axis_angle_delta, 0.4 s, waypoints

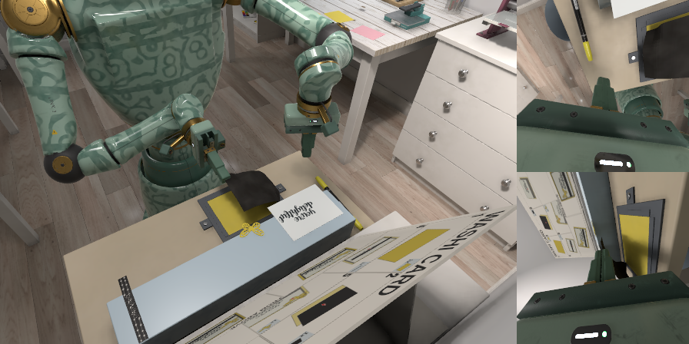R 485 -23 79, 98 -1 -21, -21 1 -98, 0. L 522 176 85, 0 0 -100, -49 -87 0, 0. Base. Camera 945 -219 616, -58 36 -73, 53 85 0

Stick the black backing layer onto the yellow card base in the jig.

right position: 0.2 -2.1 -3.8; rotation: 0.00 1.00 0.00 14.9; gripper: 0.0
left position: 0.6 -8.3 -1.3; rotation: 0.13 -0.99 -0.07 0.2
base: 0.0 0.0 0.0
